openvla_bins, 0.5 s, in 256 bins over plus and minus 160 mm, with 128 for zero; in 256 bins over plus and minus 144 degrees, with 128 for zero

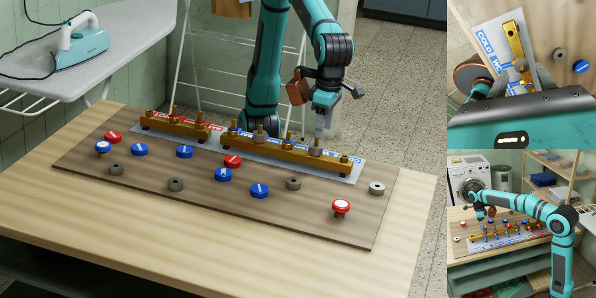R 264 -53 1924, -6 87 48, -44 41 -80, 56. Base. Camera 1004, 6 -87 -48

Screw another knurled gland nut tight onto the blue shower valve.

188 172 102 130 86 105 130 128 128 128
